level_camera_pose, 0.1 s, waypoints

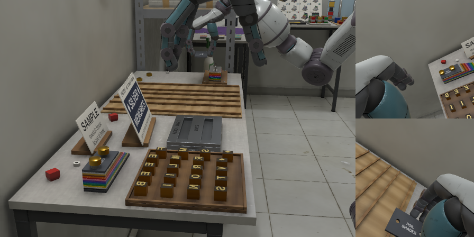R 90 277 1546, -3 100 0, -99 -3 11, 45, tips 21 24 153, 30 88 155, 6 90 154. L 62 124 644, 0 100 1, 100 0 5, 119, tips 22 14 152, 30 -130 154, 6 -130 154. Base. Camera 415, 0 34 94, 100 0 0
R522569637497600500401497511045t500500500i500500500m500500500 L515531411500600501600500505119t500500500i500500500m500500500 B500500500

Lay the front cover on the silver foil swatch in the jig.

R534570656498600500401498511029t501504499i500497499m499500501 L515531411500600501600500504119
